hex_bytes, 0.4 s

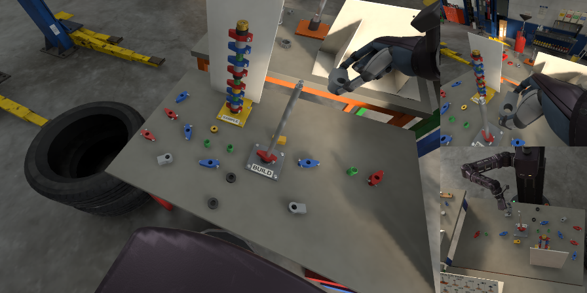R 230 234 294, -47 87 16, 32 0 95, 31, tips 13 8 105, 13 66 105, 5 38 53, -9 36 47, -18 35 43. Base. Head 24 59. Camera 1335, 0 85 52, 100 0 0

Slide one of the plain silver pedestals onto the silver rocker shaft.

A3083993B74E7EB921CF4800800800800800800800800800800800800800800800800800800800800
